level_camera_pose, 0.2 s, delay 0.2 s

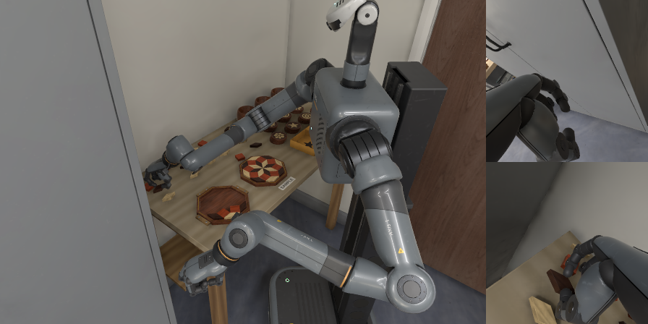R -318 829 974, 0 100 0, -90 0 43, 8, tips 17 28 108, 25 62 110, 6 44 66, -13 41 58. L -108 763 510, 0 100 -1, 99 1 16, 13, tips 17 -26 108, 26 -67 109, 6 -44 74, -13 -40 67. Base. Camera 868, -1 59 80, 100 1 0
R421707493500600500410500543008t500500500i500500500m500500500r500500500 L473691377500600499599501516013t500500500i500500500m500500500r500500500 B500500500

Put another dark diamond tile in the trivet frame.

R435704489500600500401500516000t501508497i500493496m500501498
